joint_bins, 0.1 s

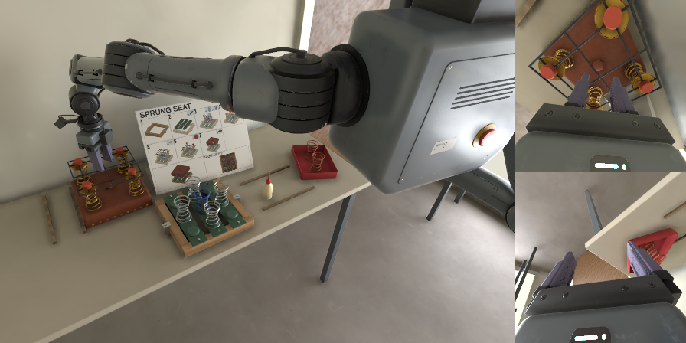R joints -41 9 -16 142 47 -77 -11, 251 -244 109, 34 0 -94, 33 94 12, 94. L joints 85 46 -119 37 -67 23 -39, 546 589 145, 0 0 -100, 81 -58 0, 40. Torso joints 636. Base. Camera -366 506 773, 70 -34 -62, -40 -92 5

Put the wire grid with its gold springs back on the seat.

128 128 128 128 128 128 128 255 125 126 127 124 130 130 128 108 128 128 128 128
